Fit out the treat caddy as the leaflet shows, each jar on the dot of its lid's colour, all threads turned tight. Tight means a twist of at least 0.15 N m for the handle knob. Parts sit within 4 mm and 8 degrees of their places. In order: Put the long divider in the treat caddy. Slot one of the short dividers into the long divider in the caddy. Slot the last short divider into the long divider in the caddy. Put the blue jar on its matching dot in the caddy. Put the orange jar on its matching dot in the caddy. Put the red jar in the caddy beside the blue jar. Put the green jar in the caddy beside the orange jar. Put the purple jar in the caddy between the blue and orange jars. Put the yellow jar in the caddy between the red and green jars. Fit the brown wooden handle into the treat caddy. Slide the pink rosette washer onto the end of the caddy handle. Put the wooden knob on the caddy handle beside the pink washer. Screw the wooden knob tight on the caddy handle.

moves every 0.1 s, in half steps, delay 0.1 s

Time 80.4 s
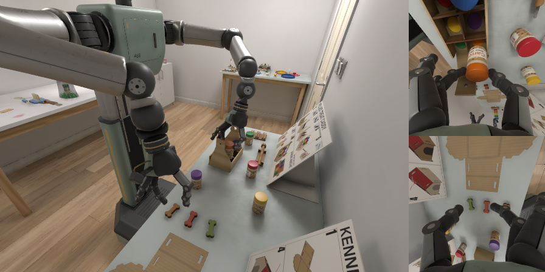C531 R480597333523594475411531534052t500464645i523603629m500534646r477603629e398500333 L528608417477594476572500431038t500529645i523423645m500474646r477422645e533511504

L500552504
L499546502t500491498m500513496
L499532502
L498516503
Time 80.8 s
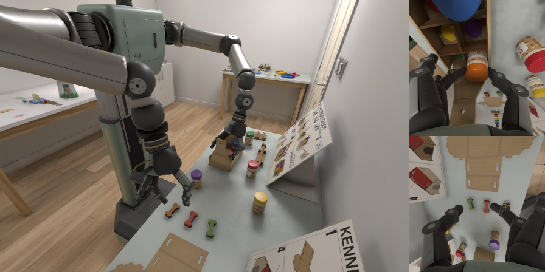C531 R480597334523594475411531534052t500464645i523603629m500534646r477603629e398500333 L528619417477594476572500431038t500529645i523423645m500474646r477422645e532518502

L498504503
hold
Lm500514496
Lt500490498m500515496
R511500509503502499500t500497500m500503500 Lt500495499m500508498
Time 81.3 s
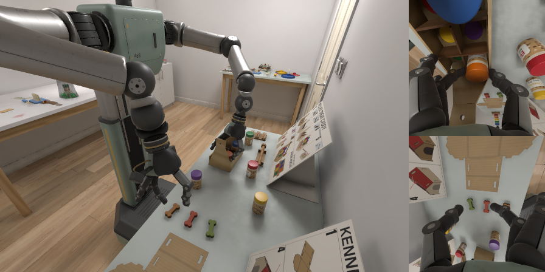C531 R480597334523594475411531534052t500464645i523603629m500534646r477603629e398500333 L528620417477594475572499431038t500529645i523423645m500474646r477422645e532519502

R530502523507508497500t500493500m500507500 Lt500499500m500501500
R553506540509516496500 Lt500501500m500499500
R577508554513524494500e596496512
R591510565516528493500e603498519 L501498503t500501500m500499500
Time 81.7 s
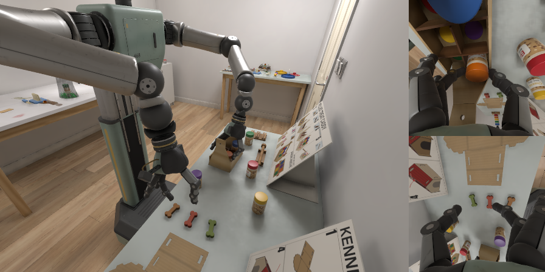C531 R487598338523595478414531540061t500460645i523603629m500539646r477603629e405500334 L528620417477594475572499431040t500530645i523423645m500473646r477422645e532519502

R593510566516528493500e602506525 L501494503t500501500
R592510568519530493500e599514530 L499474502t500505500m500496500
R589510569519532493500 L496442502t500505500i500488494m500495500r500488494e507464504
R587510569517532492500 L498422518498504499500i500483491m500495500r500482489e512448522
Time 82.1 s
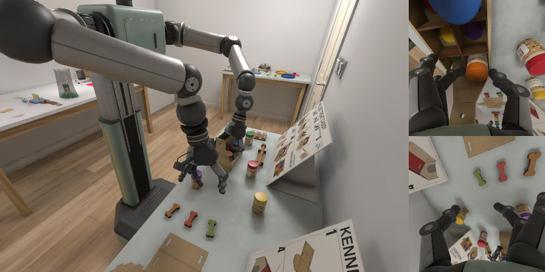C531 R508601352524596485427528562065t500458645i523603629m500540646r477603629e427501339 L528618417477594475572500431043t500532645i523423645m500471646r477422645e532518503

R587508572518532490500 L501418548497510498500t500502500i500482489r500483489
R588508575521532489500 L507424577493518496500i500488491r500487490
R584510577522532490500 L510438595490524494500i500492493r500492493
R579512579521532492500 L513450602489526491500i500494495r500495495
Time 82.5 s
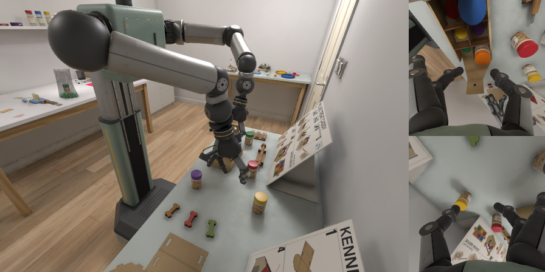C531 R530604370528596494449520584065t500458645i523603629m500540646r477603629e447508349 L529600429478594474565494424051t500535645i523403634m500466646r477402633e536505521

R570514581521530492500 L518460605488528488500r500497497
R560516586520526494500 L525472604489528484500
R547520592519522495500e547534550 L534486601490530478500i500499499r500499500
R535522589516516496500e540528546 L543496599492532471500
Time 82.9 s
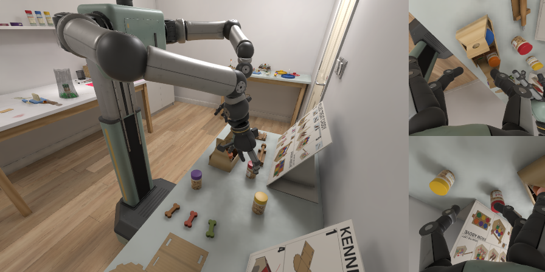C531 R544607386531595502468509594065t500458645i523603629m500540646r477603629e456514357 L534593449481594470549482415051t500535645i523398630m500466646r477398629e535500541

R522520572512510496500 L551504597494532468500
R511512544507506497500 L555512594495532466500e469496577
R502504520 L559514592499532464500
L553516582502528466500
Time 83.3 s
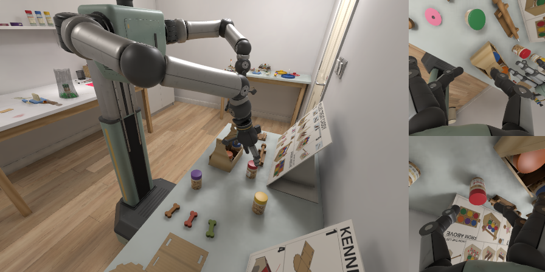C531 R550611402533594508477500597065t500458645i523603629m500540646r477603629e463519365 L547594473499594467517468407051t500535645i523398629m500466646r477398630e526499566

L538512561502522473500r500500499
R498498496 L524508538503516480500
L510502518r500499499
hold
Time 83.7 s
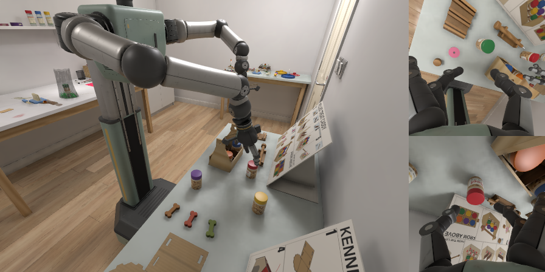C531 R550611402533594508477500597065t500458645i523603629m500540646r477603629e463519365 L555597485510594467498467406051t500535645i523398629m500466646r477399630e522500573

hold
L497498498
hold
hold
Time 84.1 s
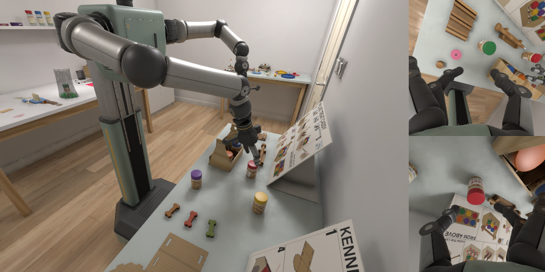C531 R550611402533594508477500597065t500458645i523603629m500540646r477603629e463519365 L556597485511594468497468405051t500535645i523398629m500466646r477397629e522500573

R495498497 L495498497
R493498496 L494498494
hold
hold
hold
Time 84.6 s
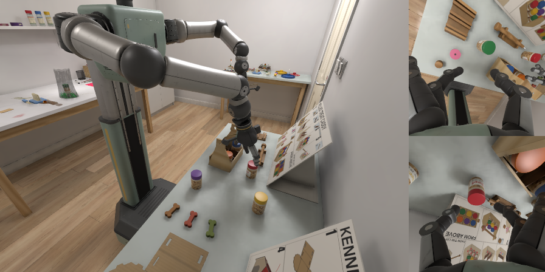C531 R549611402533594508477500597065t500458645i523603629m500540646r477603629e462519364 L555597485511594468497468405051t500535645i523398629m500466646r477397629e522500573

R500516500t500502500m500498500
R504532500t500505500m500495500
R507538500t500509500m500491500
R511534502t500511500m500489500
R506528501t500503500m500496500
